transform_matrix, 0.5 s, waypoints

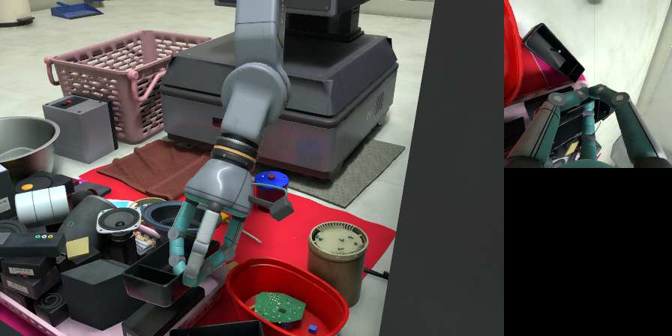R 776 246 156, 63 -2 -77, 65 -53 55, 0, tips 0 -4 146, 6 4 146, -8 6 147. Camera 1149 551 562, -77 -44 -47, -50 87 0
matrix: 0.425 0.647 0.633 0.776 0.846 -0.533 -0.024 0.246 0.322 0.545 -0.774 0.156; gripper: 0.000; thumb: 0.000 -0.004 0.146; index: 0.006 0.004 0.146; middle: -0.008 0.006 0.147

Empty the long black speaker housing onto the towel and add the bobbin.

matrix: 0.434 0.643 0.631 0.774 0.836 -0.549 -0.015 0.250 0.336 0.534 -0.776 0.159; gripper: 0.022; thumb: 0.000 0.017 0.133; index: -0.018 -0.010 0.126; middle: 0.017 -0.011 0.126
